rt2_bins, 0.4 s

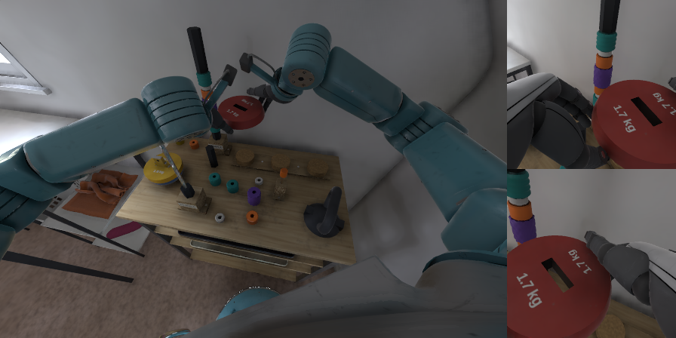R 541 -158 250, 11 42 -90, 86 -49 -12, 0, tips 64 96 79, 23 80 105, 5 84 111. L 531 -65 260, 28 -60 -75, -86 -51 8, 36, tips 10 -22 124, 20 -74 125, 4 -73 125. Base. Camera 159 -24 532, 59 -20 -78, -32 -95 0

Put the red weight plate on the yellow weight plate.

0 146 190 166 129 129 146 255 128 128 128 128 128 128 128 128 128 139 190 166 129 128 148 165 128 128 128 128 128 128 128 128 128 128 128 128
